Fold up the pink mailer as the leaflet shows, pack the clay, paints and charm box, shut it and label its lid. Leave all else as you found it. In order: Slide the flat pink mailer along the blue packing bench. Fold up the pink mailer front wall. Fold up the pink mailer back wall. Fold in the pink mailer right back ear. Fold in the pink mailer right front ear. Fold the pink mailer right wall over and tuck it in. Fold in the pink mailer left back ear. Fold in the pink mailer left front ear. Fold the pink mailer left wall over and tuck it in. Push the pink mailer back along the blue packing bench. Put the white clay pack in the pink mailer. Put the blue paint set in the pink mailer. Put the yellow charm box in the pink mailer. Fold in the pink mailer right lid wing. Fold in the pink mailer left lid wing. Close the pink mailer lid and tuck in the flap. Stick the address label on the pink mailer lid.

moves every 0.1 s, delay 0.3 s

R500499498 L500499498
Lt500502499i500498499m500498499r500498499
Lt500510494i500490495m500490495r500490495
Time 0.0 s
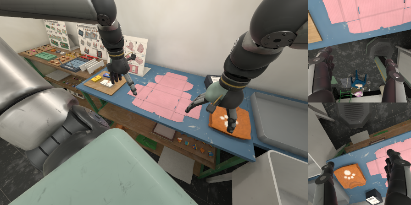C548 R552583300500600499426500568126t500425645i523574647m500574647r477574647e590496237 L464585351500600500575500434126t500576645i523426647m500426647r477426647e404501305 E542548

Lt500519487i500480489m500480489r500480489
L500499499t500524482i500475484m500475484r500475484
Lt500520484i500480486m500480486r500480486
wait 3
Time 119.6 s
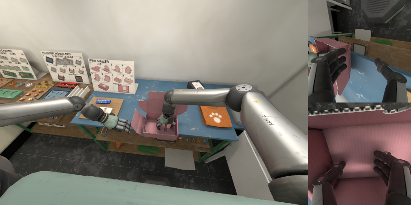C549 R524679339500600500401500510071t500455645i523543646m500543646r477544646e580571309 L453660324554584497416554510072t500548645i523458647m500458647r477460647e367563278 E506549

L535496496500500505500i500489501r500485502
L521499497r500480502
L503500499t500511501r500485500
L478503502499500495500
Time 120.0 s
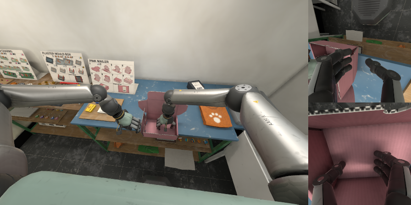C549 R523679339500600500401500510071t500455645i523543646m500544646r477544646e579571309 L470653322535594497407535510040t500527643i523469646m500469646r477470645e380558297 E506549

L456508505499500490500r500492500
L446517506499500487500r500496500e461506451
L449525505498501487500r500499500
L455533506498500490500r500503500
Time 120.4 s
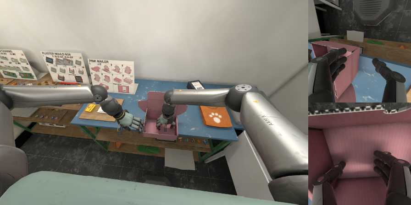C549 R523679339500600500401500510071t500455645i523543646m500544646r477544646e578571308 L466654323539592496408539509064t500542645i523460646m500460646r477454646e380559297 E506549

L463537505499499494500r500506500
L476532506r500507500
L485524507
L494513505500501500500
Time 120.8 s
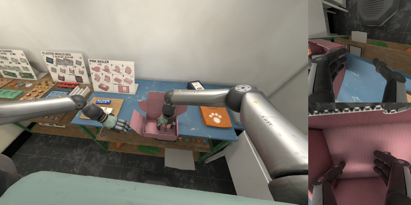C549 R524679339500600501401500510071t500455645i523542646m500543646r477543646e579571309 L445666325553584494416554508065t500542645i523460646m500460646r477453646e369563281 E506549

hold
L501500500
hold
L502499502
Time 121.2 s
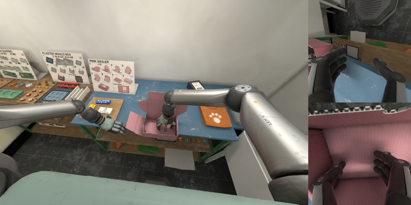C549 R523679339500600500401500510071t500455645i523543646m500543646r477544646e579571309 L439675327555584493417555509065t500542645i523460646m500460646r477458646e369567281 E506549

L504496517501499501500
L507492531501499502500
L507493533500500502500e516497525
L507494525
L512485513
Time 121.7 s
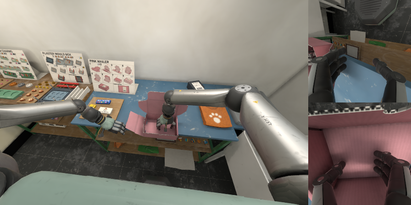C549 R523679339500600501401500510071t500455645i523542646m500543646r477544646e579571309 L440675330554584494417554509065t500542645i523460646m500460646r477459646e370567283 E506549

L518475502
L523472497501500502500
L527474496501500505500
L531477496500500507500
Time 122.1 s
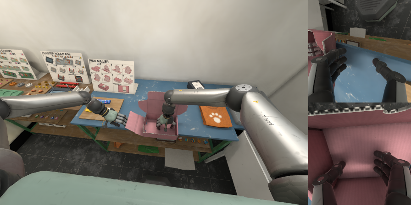C549 R523679338500600500401500510071t500455645i523542646m500543646r477544646e579571308 L443670340553585494416553509065t500542645i523460646m500460646r477459646e375564290 E506549

L533480496501500508500
L535483496501500510500e522487526
L534487496501500511500e527489527
L531493498501501509500e527493528
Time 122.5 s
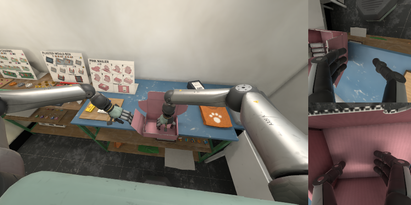C549 R523679339500600500401500510071t500455645i523543646m500543646r477544646e579571309 L454659339548588495413548509065t500542645i523460646m500460646r477459647e376561292 E506549

L526500499501500507500
L522501500501500506500
L518501499501500506500
L517501499501500506500
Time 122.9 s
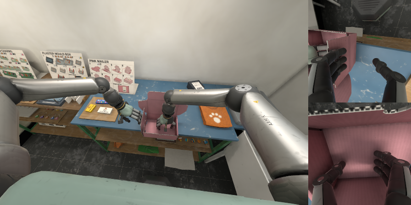C549 R523679339500600500401500510071t500455645i523543646m500544646r477544646e579571309 L468654338535594496407535510065t500542645i523460646m500460646r477459647e386556303 E506549

L516503499501500506500
L514505499500500506500m500499500
L512507499500500506500r500497500
L510510499501500506500i500498501m500498501r500497501
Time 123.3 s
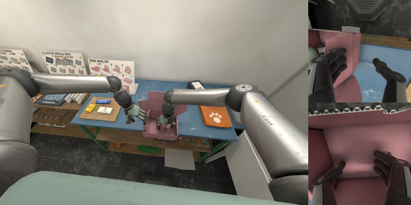C549 R523679339500600500401500510071t500455645i523543646m500543646r477544646e579571309 L476654338527596498404527510065t500542645i523460646m500460646r477460646e396556310 E506549

L509512499501500506500
L506512499501500506500m500498501r500497501
L504512499501500506500
L503513500500500506500m500499500
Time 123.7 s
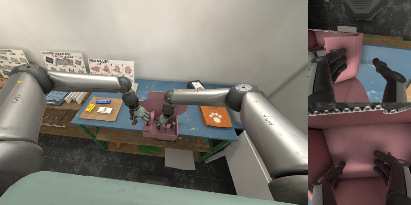C549 R523679339500600500401500510071t500455645i523543646m500543646r477544646e579571309 L481657337518598498402518510065t500542645i523460646m500460646r477460646e405556315 E506549

L503513500500500506500r500500499
L503511500501500505500r500501499
L503511499501500505500
L501511499501500505500m500500499r500501500
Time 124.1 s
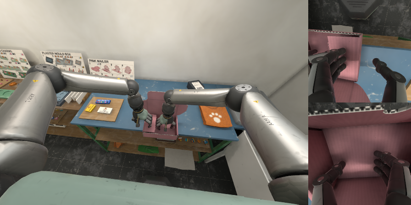C549 R523679339500600501401500510071t500455645i523543646m500543646r477544646e579571309 L482662337510599499401510510066t500542645i523458647m500459647r477458647e412558318 E506549

L500510500501500505500i500501499
L500507500
Lm500501500
hold
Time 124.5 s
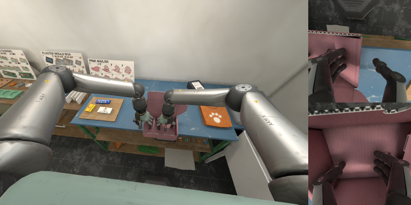C549 R523679339500600501401500510071t500455645i523543646m500544646r477544646e579571309 L483666337503600500401503510066t500542645i523458647m500458647r477459646e419560320 E506549

hold
L500507502t500496500i500500501m500500501e507501502
L500513503500499501500t500495500
L499514503
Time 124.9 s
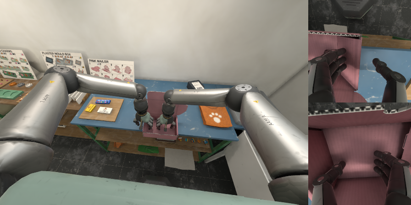C549 R523679339500600501401500510071t500455645i523543646m500544646r477544646e579571309 L483668337501600500401501510066t500542645i523459646m500459646r477459646e420561321 E506549

L497512501t500495500
L497509500503500499500t500495500
L498507499506500497500t500495500
L499506498508500497500t500495500
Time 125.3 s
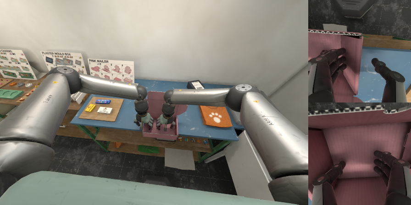C549 R523679339500600500401500510071t500455645i523543646m500544646r477544646e579571309 L483671338500600500400500509063t500539645i523458647m500458647r477459647e422562321 E506549

L500506498508500497500t500495500i500501500
L500505499507501497500t500495500i500501500
L500504499507501497500t500495500i500501500
Lt500495500i500501500
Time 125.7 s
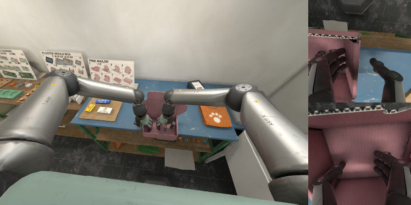C549 R523679339500600501401500510071t500455645i523543646m500544646r477544646e579571309 L482675338504600508400503509059t500534645i523458647m500458647r477459647e419564320 E506549

Lt500495500i500501500
L501501500t500495500i500501500
Lt500495500i500501500
Lt500495500
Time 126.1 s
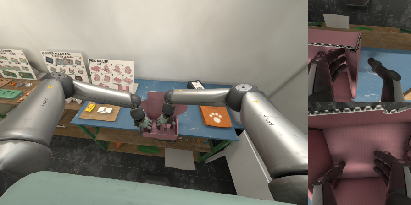C549 R523679339500600501401500510071t500455645i523543646m500544646r477544646e579571309 L482676338507598516401506511053t500529645i523457647m500458647r477459647e415565319 E506549

Lt500495500i500501500
L500500500t500495500
Lt500495500i500501500
Lt500495500
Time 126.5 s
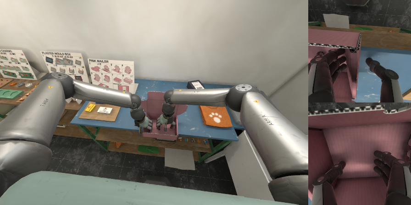C549 R523679339500600500401500510071t500455645i523543646m500544646r477544646e579571309 L482676337507598516401506511048t500524645i523457647m500458647r477459647e415566319 E506549

Lt500495500i500501500
L501500500t500495500
L502499500t500495500
L503499500t500495500i500501500
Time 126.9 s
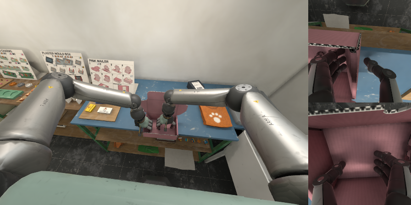C549 R523679339500600500401500510071t500455645i523543646m500544646r477544646e579571309 L482676337507598516401506511043t500519645i523457647m500458647r477459647e415566319 E506549

L503499500t500495500
L502499500t500495500
Lt500495500
Lt500494497i500504500m500503499r500504500
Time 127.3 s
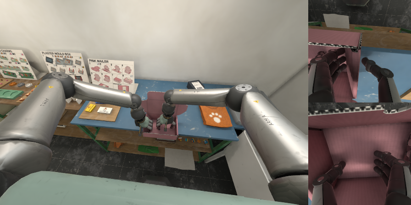C549 R523679339500600501401500510071t500455645i523543646m500544646r477544646e579571309 L483676337507598516401506511038t500513645i523457647m500458647r477459647e415566319 E506549

Lt500482490i500512499m500511499r500511499
Lt500472482i500519498m500518497r500518497
L502499499t500471480i500519497m500518497r500517497
Lt500471481i500517497m500516497r500516497
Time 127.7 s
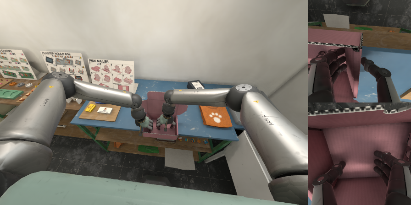C549 R523679339500600500401500510071t500455645i523543646m500544646r477544646e579571309 L483676337507598516401506511033t500510645i523457647m500459647r477461647e416565319 E506549

hold
Lt500471482
L506497499i500512498
Lt500472482i500511498m500511498r500511498
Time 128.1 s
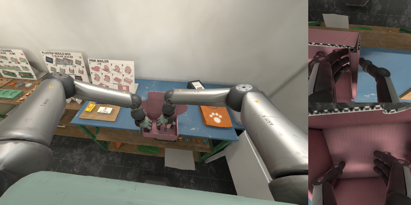C549 R523679338500600500401500510071t500455645i523542646m500543646r477543646e580571308 L482676337507598516401505510018t500504642i523467646m500469646r477470646e416566319 E506549

Lt500472482i500510498m500511498r500511498
Li500510498m500510498r500511498
Lt500474483i500509498m500509498r500511497
Rt500502500i500503501
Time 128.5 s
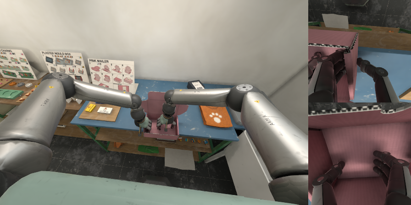C549 R524679338500600500400500510071t500453645i523541646m500542646r477542646e580571308 L482677337506598516401505510006t500499641i523475645m500475645r477476645e416566319 E506549

R500503498t500499500i500506501m500505501r500505501 L506497500
R498493497500500501500t500493500i500512501m500511501r500511501 L504499500
R497475496501495501500t500489500i500515501m500515501r500515501 L502499500i500510497m500511497
R498456494504489501500t500489500i500512500r500512500e511470501 Lt500478483i500512496r500514496
R496453491508475502500
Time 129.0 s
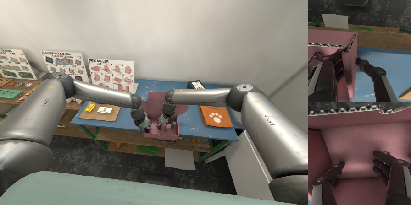C549 R524678338500600500400500510071t500453645i523541646m500542646r477542646e580570308 L482676337507598516401505511003t500497642i523475645m500476645r477476645e416566318 E506549

R493458491511460503500
R492471494512458503500
R493484497511462502500
R494493498511462502500e515489494
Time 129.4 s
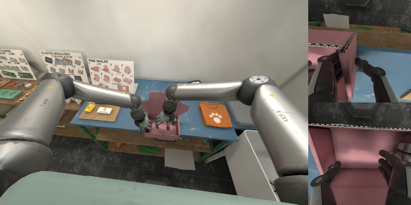C549 R522664336497600506401498490095t500443645i523556647m500556647r477557647e585560307 L482677337507598516401506511003t500495642i523474645m500474645r477475645e415566317 E506549

R493494498512458503500
R491494497513454503500
R491495497513452504500 Lt500479485
R491496498513452504500e516498492
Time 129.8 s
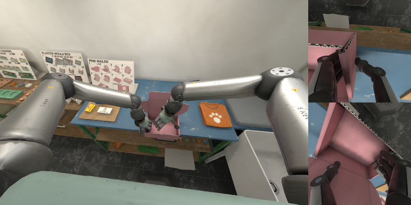C549 R518656335486597518424501435097t500441645i523557647m500557647r477557647e592552305 L482677337507598516401506511003t500495642i523474645m500474645r477475645e415566318 E506549

R491498499513455504500e511497494
R491498500512460503500
R491500501511463503500 Li500514496m500514496r500516495
R486504502511461503500 L499499499
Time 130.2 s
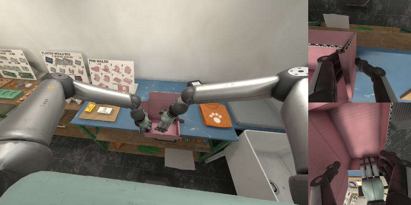C549 R513654334467592519484515402098t500441645i523557647m500557647r477557647e600550301 L482677337507598516401506511003t500495642i523474645m500475645r477475645e414566318 E506549

R481510502511461503500
R477516505508473502500
R478521507503489501500
R486516504e482510509
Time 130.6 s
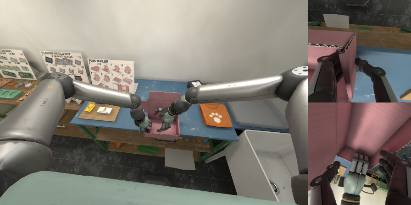C549 R508654335454588511539531413098t500441645i523557647m500557647r477557647e600550301 L482676337507598516401506511003t500496642i523474645m500475645r477475645e414565318 E506549

R495505500e492503503
hold
hold
hold
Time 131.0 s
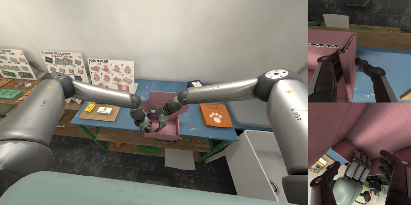C549 R500661337450587504558537428098t500441645i523557647m500557647r477557647e591555305 L482677337507598516401506511003t500496642i523474645m500475645r477475645e415566317 E506549

hold
R499499500 Lt500480486
L499500499
hold
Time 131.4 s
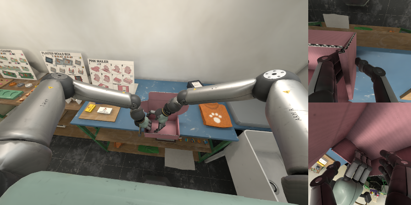C549 R500662337450587504558537428098t500441645i523557647m500557647r477557647e591555305 L482677337507598516401506511003t500496642i523474645m500475645r477475645e414566318 E506549

hold
hold
R499504499
R497510500501499500500 L500499499
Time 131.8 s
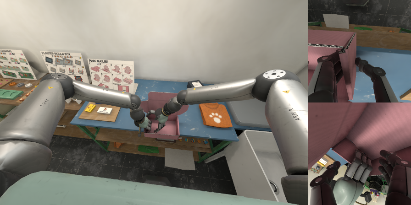C549 R500662337450587504558537428098t500441645i523557647m500557647r477557647e591555305 L482677337507598516401506511003t500496642i523474645m500475645r477475645e414566318 E506549

R497511500
R499510499
R501509498
R502509498
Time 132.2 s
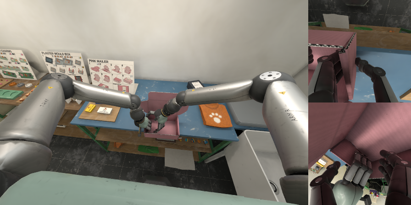C549 R499664337450587505559538428098t500441645i523557647m500557647r477557647e590557306 L482677337507598516401506511003t500496642i523474645m500475645r477475645e414566318 E506549

R503509499
R503510499
Rt500503501
R502508500t500505501 Lt500481487i500515496r500516495
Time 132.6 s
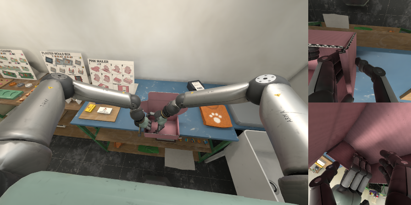C549 R499668338449586505559539429100t500439645i523557647m500557647r477557647e589559306 L482677337507598516401506511003t500496642i523474645m500475645r477475645e414566318 E506549

R502507500
Rt500507502
Rt500508502
hold
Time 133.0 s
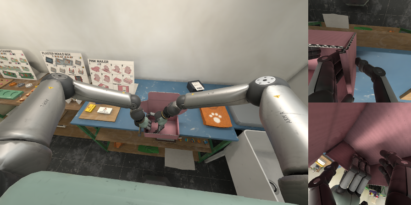C549 R499669338448585506558541430102t500437644i523557647m500557647r477557647e590561306 L481677337507598516401505511003t500496642i523474645m500475645r477475645e414566318 E506549

Rt500509502 Lt500485491i500511497m500511497r500512496
Rt500510503 Lt500495497i500504499m500504499r500504499
R504506499 Lt500501500i500499500m500499500r500499500
Rt500511503
R504507499t500511502 Lt500501500i500499500m500499500r500499500
R504508499t500512502 Li500499500m500499500
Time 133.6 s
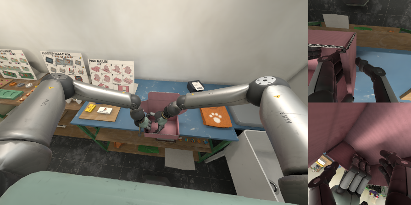C549 R499668338448585507558541430101t500438644i523557647m500557647r477557647e590561306 L482677337507598516401505511005t500497642i523474646m500474646r477475645e414566318 E506549

R504509499 Lr500499500
R504511499t500512502 Lt500500499
R505512499t500513502
R505513499
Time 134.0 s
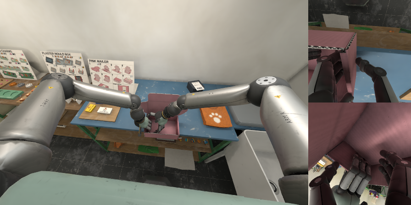C549 R499669338448585507558541430100t500439645i523557647m500557647r477557647e590561306 L482677337507598516401505511008t500498643i523472646m500473646r477473646e414566318 E506549

R505514499t500514502 Lt500500499r500501500
Rt500515502 Lr500502500
Lm500501500r500503500
Rt500517502 Li500501500m500502500
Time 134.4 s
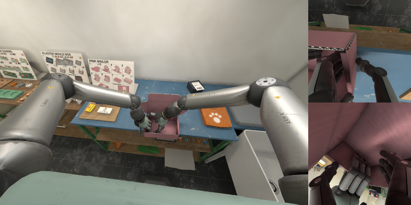C549 R499669339447584507558543431101t500438645i523557647m500557647r477557647e591562306 L482677338507598517401505511009t500499642i523472646m500472646r477473646e414566319 E506549

Li500502500
Rt500518502 Lm500502500r500503500
Lt500499501i500503500m500502500
Rt500519502 Lr500503499
Lm500502500
R504510498t500520502 Lt500499500
R504505498 Li500503499m500503499r500503499
R503500498t500520502 Lt500499499
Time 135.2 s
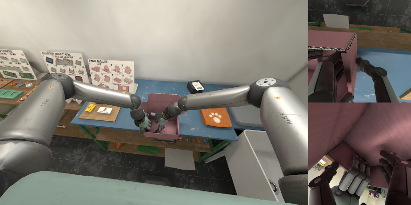C549 R499669339446584508558543431101t500438644i523557647m500557647r477557647e591562306 L482677338507598516401506511007t500499643i523473646m500474646r477475646e414566319 E506549

R501496498495501496500t500520502
R501492497
R501488496t500514501 Lr500503499
R502484498t500500499 Lr500503499
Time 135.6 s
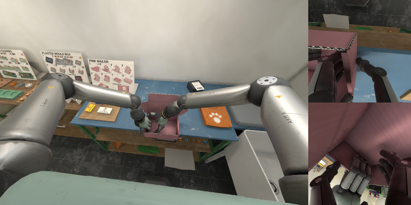C549 R499668338448585507558541430096t500443645i523557647m500557647r477557647e591561305 L482677337507598516401506511007t500499643i523474646m500475646r477475645e415566318 E506549

R505484499t500488499
R505488498t500485499 Lt500498498i500503499r500503499
Rt500488499
Rt500493499 Lt500497498
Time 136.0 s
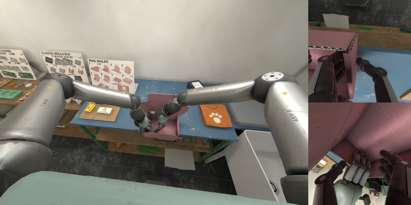C549 R500662337450586505559538428083t500455646i523557647m500557647r477557647e591557305 L482677337507598516401505511007t500500643i523475645m500475645r477476645e414566318 E506549

Li500502500
hold
R500499499 Lt500496499r500503500
R503496498500501500500t500503500i500498500r500499500 Lt500497499i500501500r500502500
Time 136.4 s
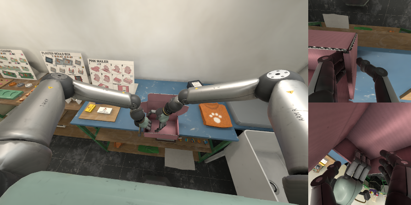C549 R501660337450586504559537428097t500442645i523557647m500557647r477557647e592555305 L482677337507598516401505511007t500500642i523475645m500475645r477476645e414566318 E506549

R516483491499505499500t500506500i500495500m500496500r500496500e515486493 Lt500504499i500496500m500496500r500497500
R530470484498510498500t500510500i500491500m500493500r500492500e529475485 Lt500515501i500491501m500491501r500491501
R530472485496520497500t500510500i500489500m500490500r500490500e529479484 L501499498t500526501i500485501m500485501r500485501
R523483490494529496500t500508500i500488500m500489500r500489500e516488490 L503498498t500528502m500488501r500486501
R516492495492535495500i500488500m500489500r500489500 L504498499i500493501m500494501r500492501
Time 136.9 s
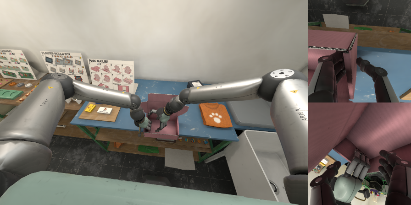C549 R504658336451587505557536426095t500444645i523556647m500556647r477557647e596552303 L482677337507598516401506511007t500500642i523474645m500475645r477476645e415566317 E506549

R513495498491539495500t500504500i500488500m500489500r500489500 L503496500t500512501i500499500m500499500r500498500
R511497500492541495500t500505500i500488500m500489500r500488500 L502482500497500499500t500506501i500502500m500502500r500502500
R510499500493543496500t500507500i500490500m500488500r500488500e483498509 L502466499495500498500i500503500r500503500e495479500
R507503502494545498500t500508500i500495500m500495500r500495500e478499511 L501459499494500498500i500503500m500503500r500504500e493474498
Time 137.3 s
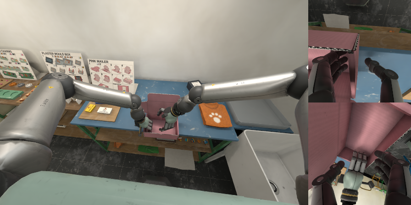C549 R514649332460590516525527407074t500453645i523543647m500545647r477545647e603546299 L482676337507598516401505511045t500525644i523461647m500462647r477461646e415566318 E506549

R504506505495547499500t500509500i500496500m500495500r500495500 L498459500494500499500i500503500m500503500
R499510508498547501500t500511500m500497500r500497500 L484464502494500502500i500503500m500503500r500503500
R494514511501548504500t500504499i500497499m500496499r500496499 L469468504494500505500i500503500m500503500r500503500
R491517514503548505500t500514497i500491498m500490498r500490498 L459471504495500507500i500504500m500504500r500504500
